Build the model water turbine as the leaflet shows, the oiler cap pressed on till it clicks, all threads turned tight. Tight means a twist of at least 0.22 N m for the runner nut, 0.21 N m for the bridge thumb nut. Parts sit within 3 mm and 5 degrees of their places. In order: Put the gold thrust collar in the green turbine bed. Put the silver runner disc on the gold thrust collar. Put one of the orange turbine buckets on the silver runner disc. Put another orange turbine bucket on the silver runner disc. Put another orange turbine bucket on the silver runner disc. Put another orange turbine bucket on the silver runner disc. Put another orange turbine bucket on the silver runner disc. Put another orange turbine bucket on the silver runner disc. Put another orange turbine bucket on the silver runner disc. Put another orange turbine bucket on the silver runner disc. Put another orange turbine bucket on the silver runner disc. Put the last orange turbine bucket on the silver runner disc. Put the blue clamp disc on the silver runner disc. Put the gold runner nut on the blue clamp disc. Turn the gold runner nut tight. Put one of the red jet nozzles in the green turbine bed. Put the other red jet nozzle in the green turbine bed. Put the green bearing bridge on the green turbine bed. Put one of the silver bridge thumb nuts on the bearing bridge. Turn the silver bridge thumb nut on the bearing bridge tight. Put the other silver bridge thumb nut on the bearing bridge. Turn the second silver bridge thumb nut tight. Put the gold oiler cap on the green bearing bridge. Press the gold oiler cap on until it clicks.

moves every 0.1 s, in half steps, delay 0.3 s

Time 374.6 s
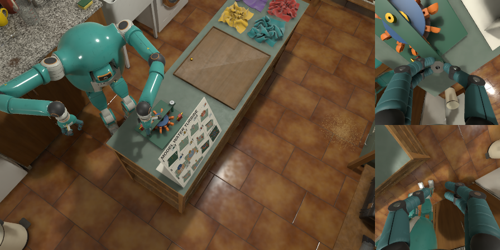C565 R357839393500600500410500457028t500477645i512522647m488522647e284782406 L455851400500600500496500400016t500519644i512487646m488485646e467796474

L498498499500602500500
L498498499500604500500
L497500501500604500500
L499500502500604500500
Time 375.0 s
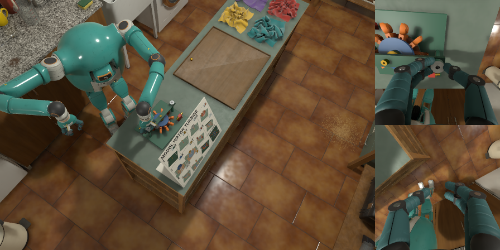C565 R357839393500600500410500457028t500477645i512522647m488522647e284782406 L455851400500600500426500432016t500519644i512487646m488485646e467797474

L499500502500604500500
L499500502500604500500
L499498502500604500500
L499498502500602500500
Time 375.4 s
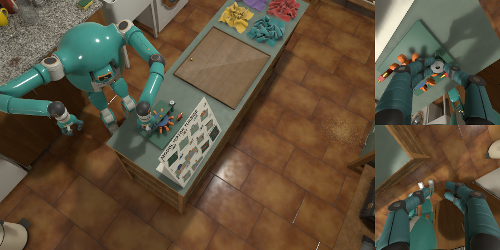C565 R357839393500600500410500457028t500477645i512522647m488522647e284782406 L455851400500600500400500505016t500519644i512487646m488485646e467797474

L500500500500604500500
L500500500502604501500
L500500500502600501500
L500500500500582500500
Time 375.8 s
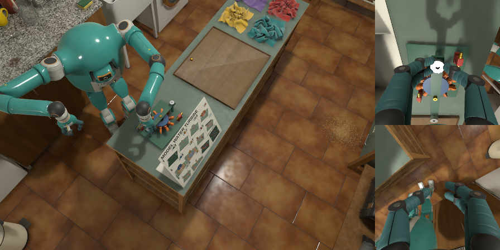C565 R357839393500600500410500457028t500477645i512522647m488522647e284782406 L454851400500600499432501574016t500519644i512487646m488485646e467798474

L502498501500560500500
L502498501500532500500
L500500500500510500500
hold
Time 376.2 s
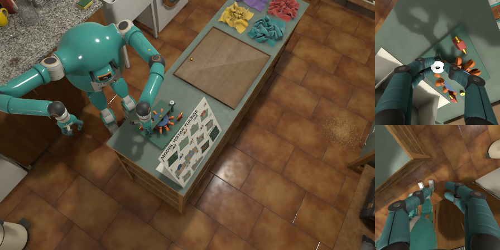C565 R357839393500600500410500457028t500477645i512522647m488522647e284782406 L454851400500600500488500599016t500519644i512487646m488485646e467799474

hold
L502498501500496500500t500486494i500510496m500512495
L502498501500494500500t500501500i500501500m500501500
L500500500500490500500t500502500i500499500m500499500
